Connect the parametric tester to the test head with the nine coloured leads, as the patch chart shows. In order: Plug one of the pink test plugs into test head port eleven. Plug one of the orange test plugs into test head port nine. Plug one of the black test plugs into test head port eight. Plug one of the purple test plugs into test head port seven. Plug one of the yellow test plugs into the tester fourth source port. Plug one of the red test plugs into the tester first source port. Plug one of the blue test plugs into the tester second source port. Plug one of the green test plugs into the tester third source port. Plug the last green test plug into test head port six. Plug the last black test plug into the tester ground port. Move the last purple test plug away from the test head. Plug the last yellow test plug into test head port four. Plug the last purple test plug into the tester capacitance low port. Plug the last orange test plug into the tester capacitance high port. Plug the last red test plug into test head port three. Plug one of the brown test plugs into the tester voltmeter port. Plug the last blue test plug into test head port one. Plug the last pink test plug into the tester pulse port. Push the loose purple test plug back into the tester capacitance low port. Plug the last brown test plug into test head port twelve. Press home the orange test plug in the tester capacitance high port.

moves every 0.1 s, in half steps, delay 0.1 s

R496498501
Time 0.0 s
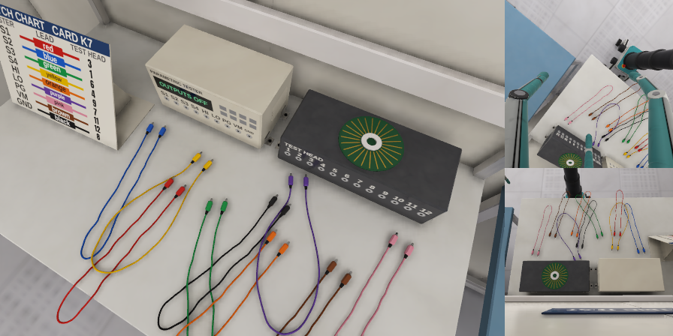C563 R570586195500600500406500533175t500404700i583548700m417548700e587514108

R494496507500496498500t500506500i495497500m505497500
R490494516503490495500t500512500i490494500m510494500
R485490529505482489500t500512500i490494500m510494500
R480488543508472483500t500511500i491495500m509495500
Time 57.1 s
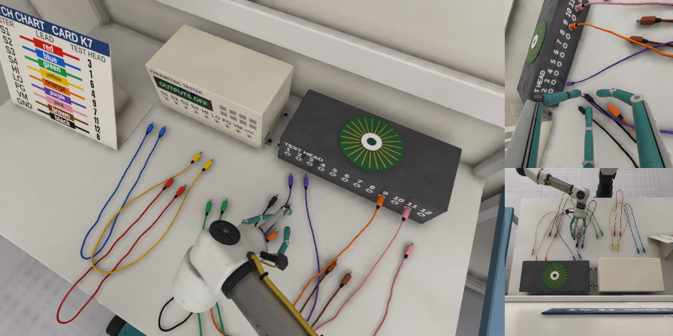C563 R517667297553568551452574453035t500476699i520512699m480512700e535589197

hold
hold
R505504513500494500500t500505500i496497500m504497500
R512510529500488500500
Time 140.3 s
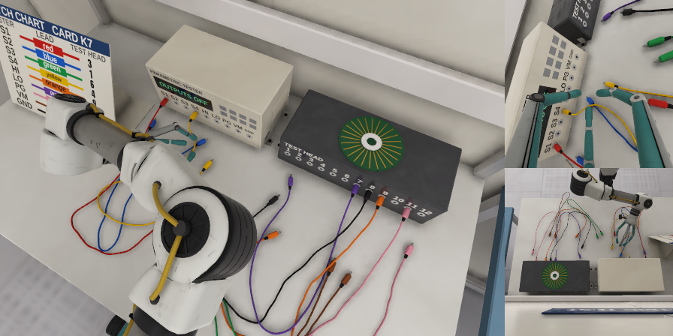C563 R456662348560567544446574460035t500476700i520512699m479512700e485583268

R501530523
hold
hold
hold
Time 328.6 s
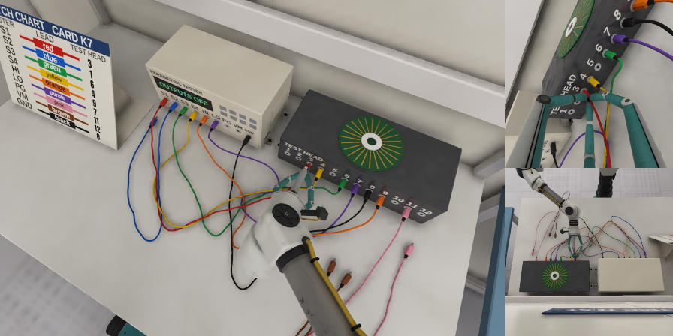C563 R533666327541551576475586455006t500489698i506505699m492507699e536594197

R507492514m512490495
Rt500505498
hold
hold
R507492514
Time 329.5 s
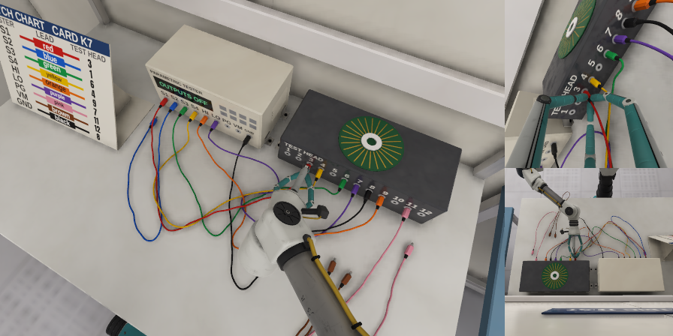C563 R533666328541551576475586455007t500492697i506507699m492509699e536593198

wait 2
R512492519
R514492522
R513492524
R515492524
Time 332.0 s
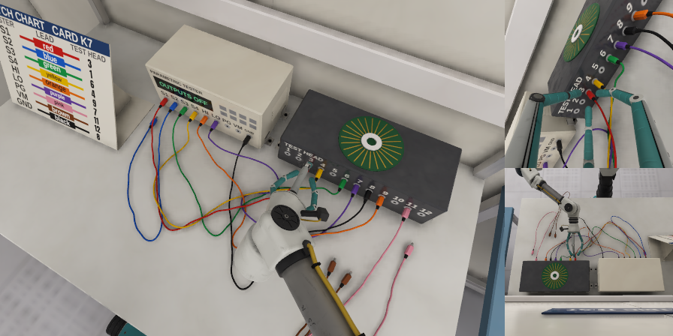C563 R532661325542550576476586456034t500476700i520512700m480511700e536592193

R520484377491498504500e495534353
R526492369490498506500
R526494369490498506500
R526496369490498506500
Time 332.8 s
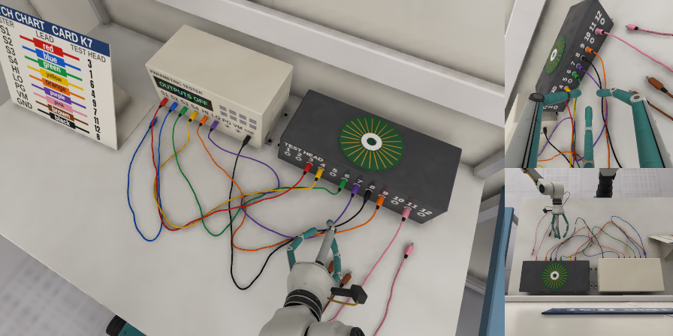C563 R540658284538560571472580447035t500476700i521512700m479511700e529612146

R530500371490498506500
R526518395491498504500
R520538429491498504500
R511548472
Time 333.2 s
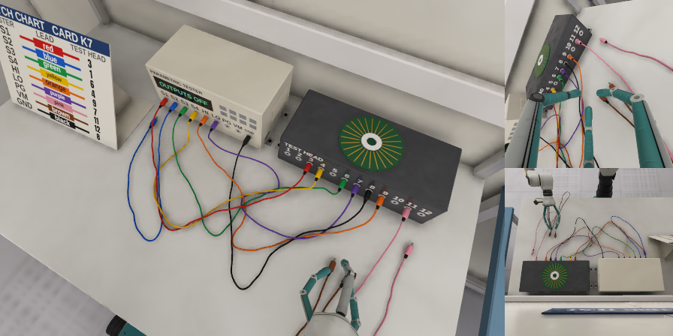C563 R545659264535565568470576443035t500476700i521512700m479511700e516627127

R503546503
R499532512
hold
R495504505
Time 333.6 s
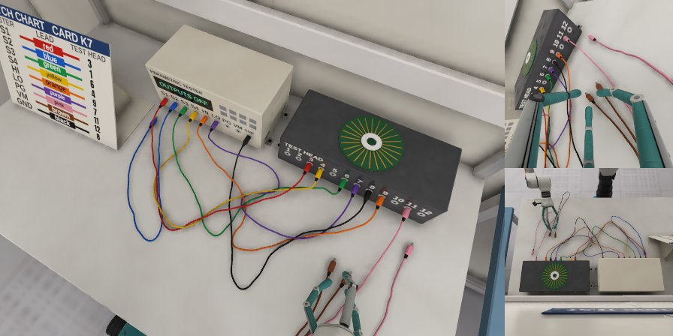C563 R547666261534567566470574440035t500476700i521512700m479511700e514627125

hold
hold
hold
hold
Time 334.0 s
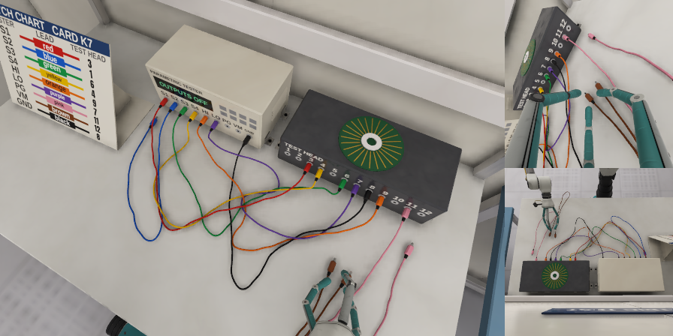C563 R546667262534567566470574440035t500476700i521512700m479511700e514627125

hold
R498496500
R498494500
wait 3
R495504511500508500500t500503500i497498500m503499500
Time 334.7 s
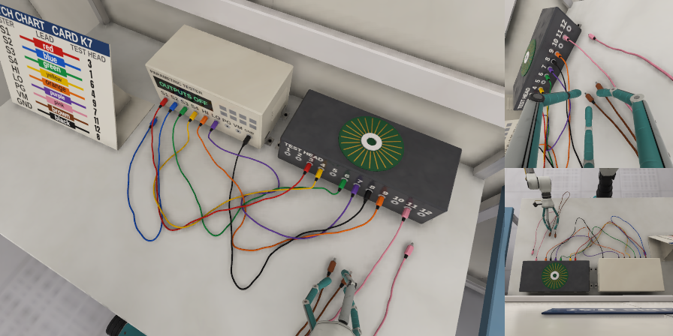C563 R547667262534567566470574440035t500476700i521512700m479511700e515627125

R493510523500516500500t500503499i497498499m503498499
R491518539498526502500t500507498i492495497m509495497
R489522547498532502500t500503500i497498500m502499500
R490526543498530500500t500503500i496498500m503498500
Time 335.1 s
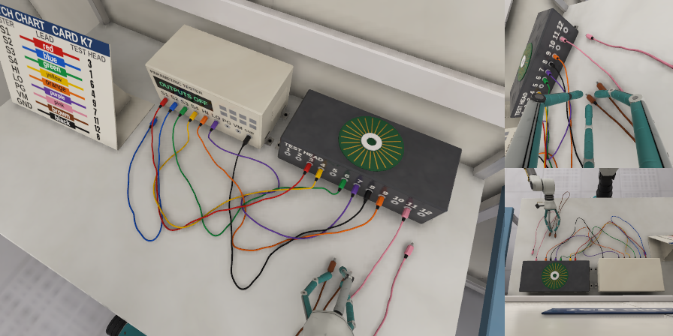C563 R546669265539568562464574443023t500481698i515509698m485508698e518624130

R493530531498522500500t500499501i502501502m498501502
R496532518500514500500
R496534507
R498524502
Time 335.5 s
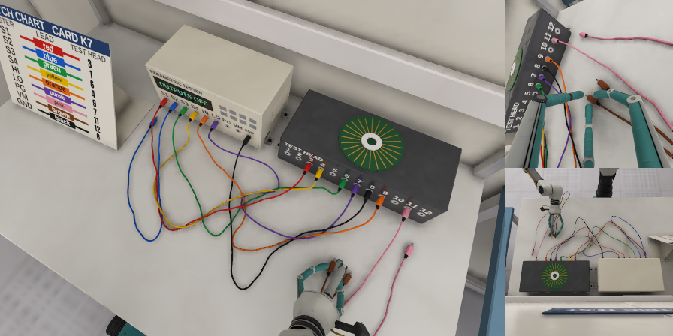C563 R546674270546568557457573447024t500481699i516509700m484509700e526616141

Rt500502500i497498500m503498500
R496504499t500504500i495497500m505497500
R496502499t500504500i495498500m505498500
R496502501t500504500i495498500m505498500
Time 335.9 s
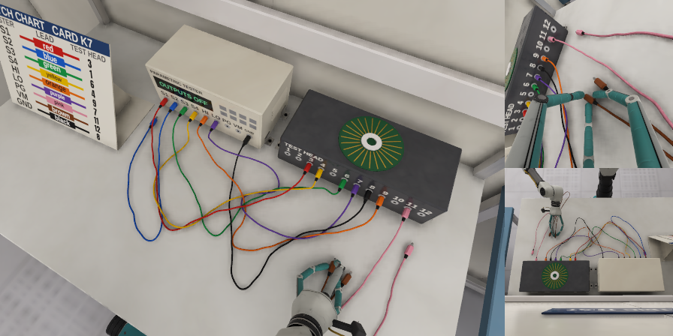C563 R546677270547568557456573448017t500484699i513507700m487506700e527615142

R498502500t500504500i499501500m501500500
Rt500504501
R498500500t500504500
Rt500502499i495499499m506499499
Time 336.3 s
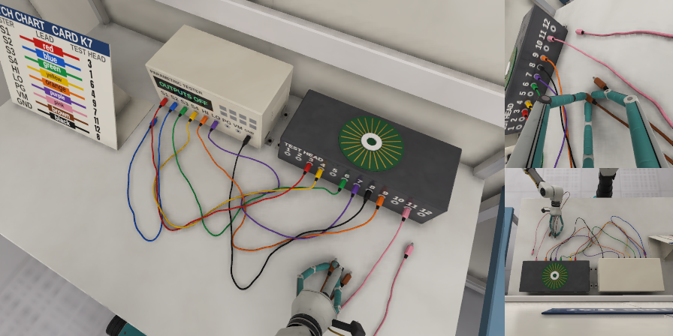C563 R546677270547568557457573448012t500489700i512505699m488505700e527615142

Rt500505497i490496496m511496496
Rt500506497i487495496m513494495
hold
Rt500504499m512496496
hold
R498486500
R496466499i488497496
R496436499m513496496
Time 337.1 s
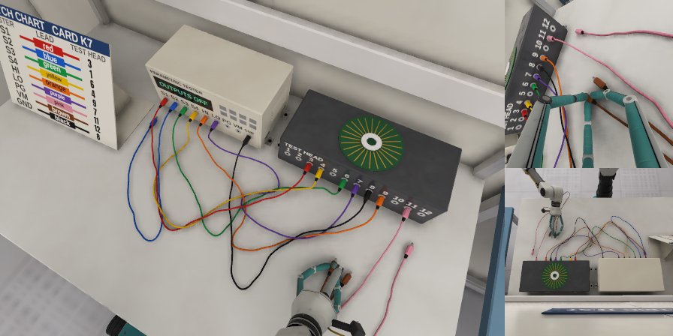C563 R546677270546568557456573448008t500491698i511504699m489503699e527615142

R494404499t500503499
R497380497
R495366497m513497495
R487364505
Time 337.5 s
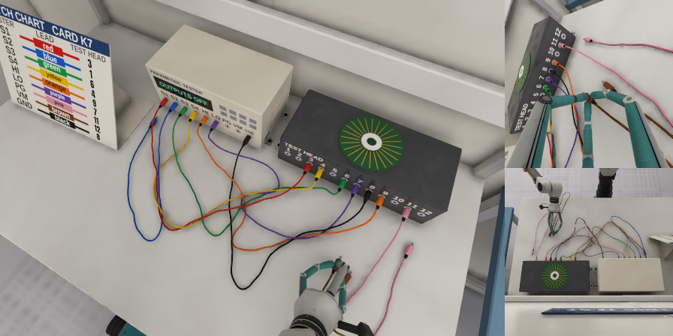C563 R546665270547568557457573448008t500492698i511504699m489503700e527615141

R471370520500498498500t500502499
R449392542503498497500
R428428565503498497500
R411460582505498495500i487497496
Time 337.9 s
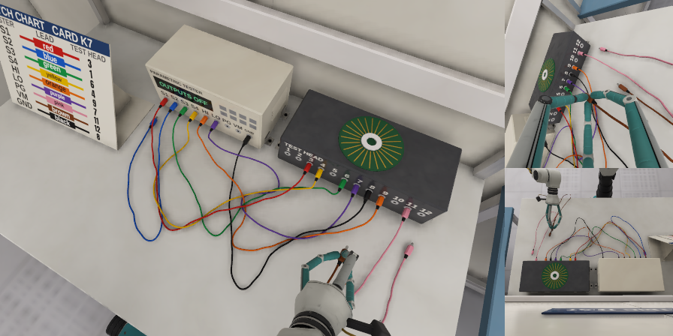C563 R543644272547568557457574448008t500492698i511504699m490504699e529609146

R401482592505498495500e529414615
R398492596507496495500t500502500e518410625
R398496596507496495500m514498495e510414634
R398498596507496495500i487497495
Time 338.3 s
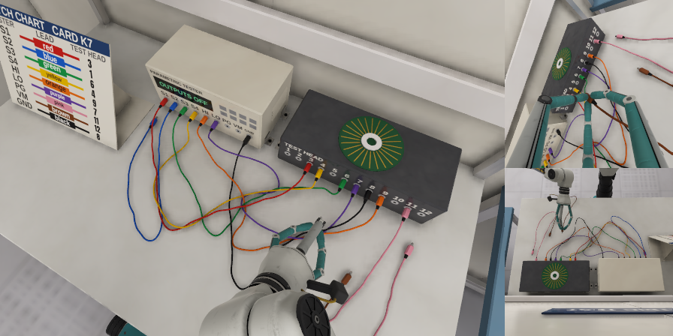C563 R528640287547565560460576449008t500492698i511504699m489504699e534595165

R396498595507496495500
R396498597507496495500
R396500597e473446652
R396500597507496495500e461452651
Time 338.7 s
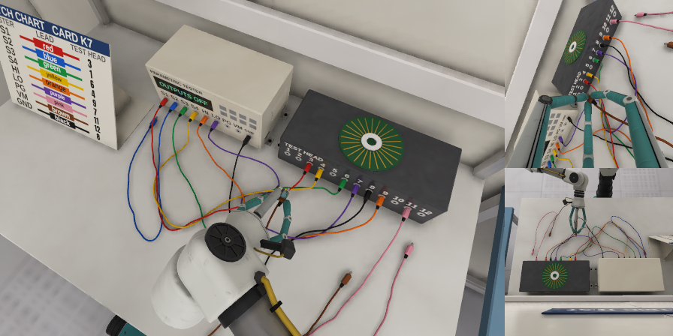C563 R512639303548561563463579451008t500492698i511504699m490504699e534583190

R396500595507496495500
R396500595507496495500
R398498596507496495500e438480638
R398504596507496495500e433484630
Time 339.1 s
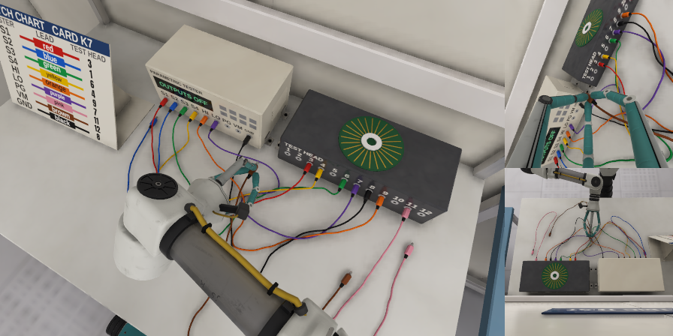C563 R496639319548558566465581453008t500492698i511504699m490504699e527575215

R398512596507496495500
R415538585
R440572566i486497495
R467602546502498498500t500501500
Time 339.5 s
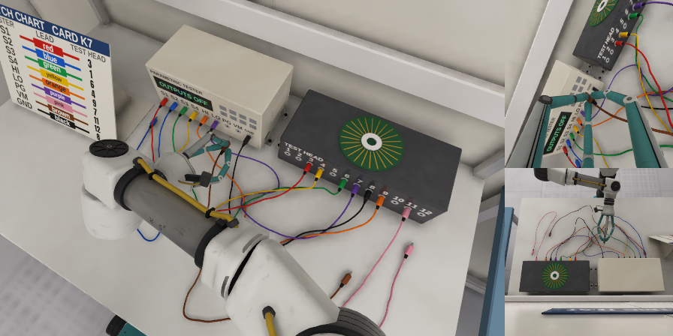C563 R481641334549555568468584456008t500492698i511504699m490504699e515574237

R487616530e486564552
R498610518
R502590511
R501562504
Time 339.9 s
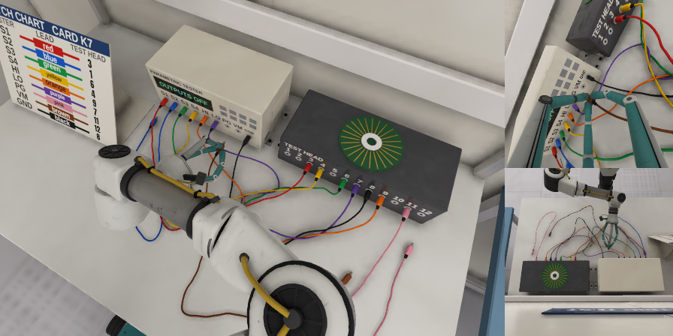C563 R477659341549554569469584456008t500491699i511504699m490504699e511583248

R500534502
hold
Rm515497495
hold
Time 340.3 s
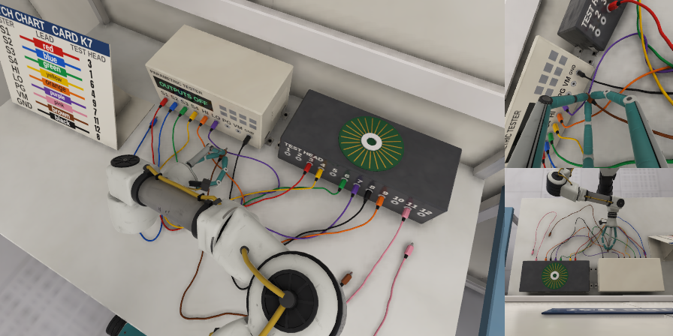C563 R478667342548554569469584456008t500491699i511504699m490504699e511588250

hold
R505496513498500502500t500504499i481495493m519495493
R514494528495500503500t500505498i480494492m520495492
R526492547493500505500m521494492
R532492559493500505500m520495492e500502500
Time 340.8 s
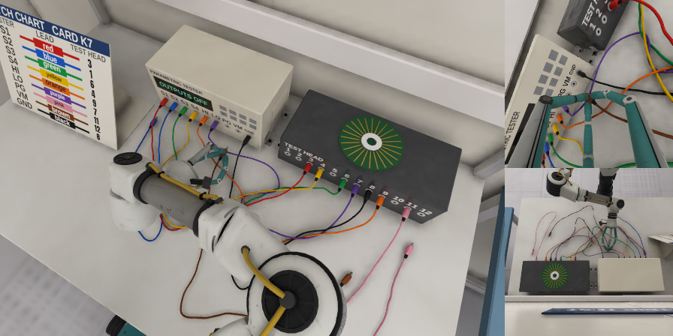C563 R479667344548555569468584455007t500492698i510504699m490504699e511588250

R530492556i481495493e497504503
R522494546t500503499e495500505
R517496535t500508497i483492494m517492493e500504502
R511496525
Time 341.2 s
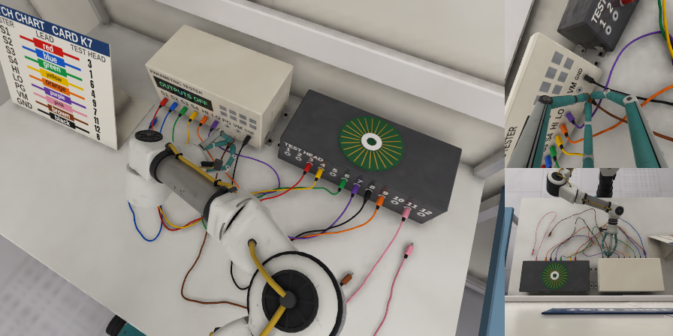C563 R484666352547558566467581453007t500493698i510504699m490504699e511588250

R508500518
R505502513
R504500511
R504498509
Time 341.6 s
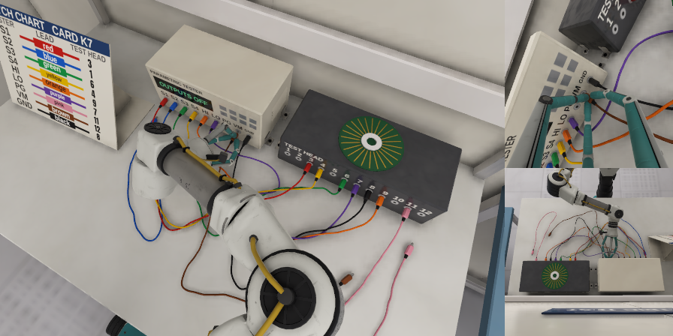C563 R486667356547558567467581452006t500494697i510503699m490503699e510589250

R506498510
R505498507
hold
hold
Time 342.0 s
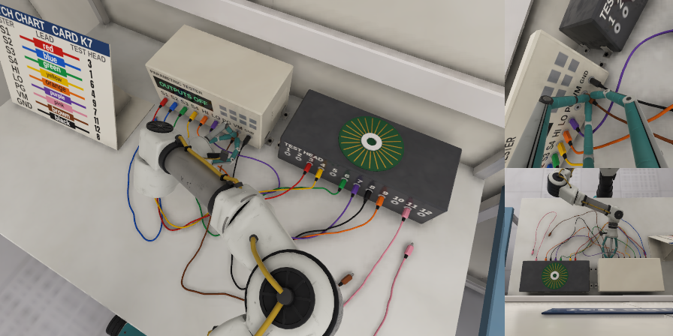C563 R486667357547558567467581452005t500495697i511503699m490505699e510589251

R505498505t500510496i476490489m524486489
R506498508i474489488m525485488
R508498510t500511496
R509498512t500510496
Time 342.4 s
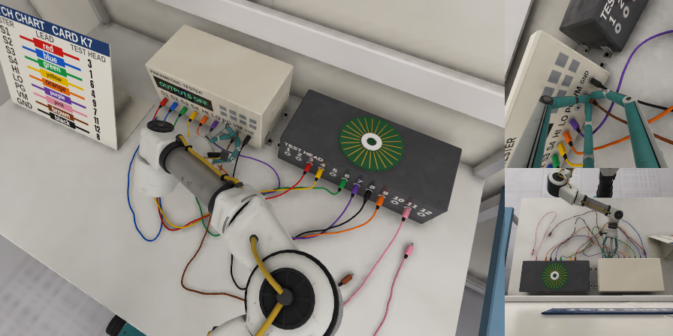C563 R486666357546558567467581452004t500496696i510503699m490505699e510589251

R509498512i474489488
R509498512t500508497i473489488
R511498515
hold
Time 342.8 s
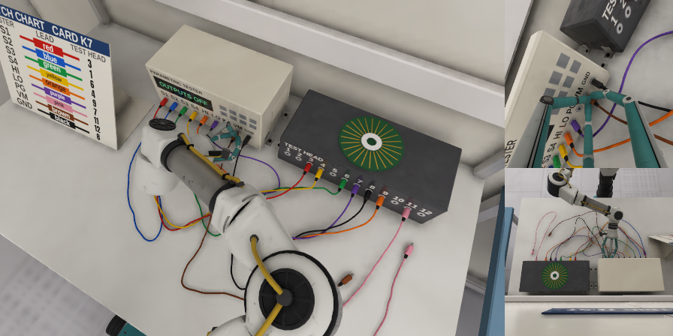C563 R486666358546558567467581452003t500498695i510503699m490504699e510589251

R509500512
Rt500505499i472490488
hold
Rt500504499i472491488m526487488
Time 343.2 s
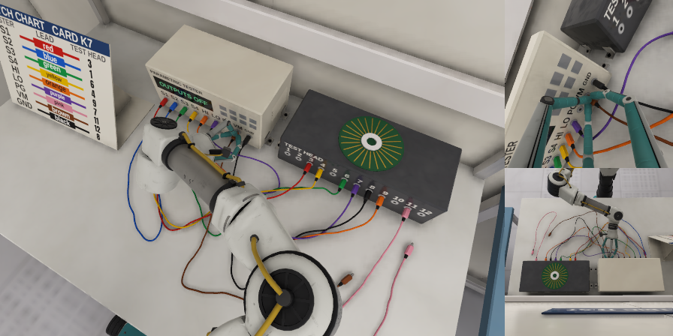C563 R487666359546558567467581452002t500500695i510503699m490504699e510589251

hold
Ri473492488m527487488
R508502510
R510504510
R510506510
R509504512t500502500i472492489m528488488
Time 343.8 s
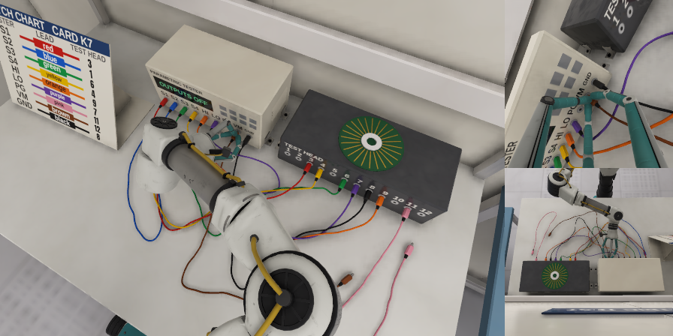C563 R487666359546558567467581452002t500500694i510504699m490504699e510590251

R508504508
R510504509
Ri472493488m529489487
R510506509
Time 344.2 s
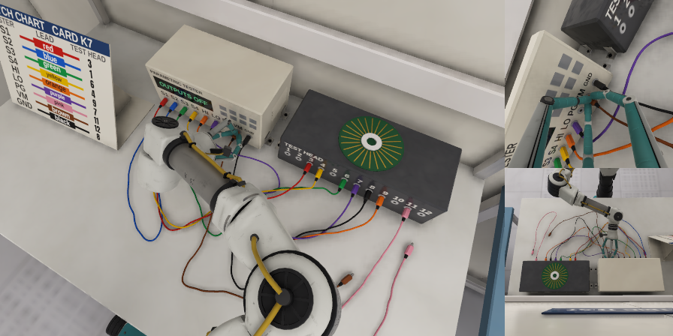C563 R487666360546558567467581452002t500499695i510504699m490504699e510590251

R510506510
R508506510i471494488m529489487
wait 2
R505504507t500501500i485497495m515495495
R503504505t500500499i500500501m500500501
R502502502t500499500i501500500m499500500
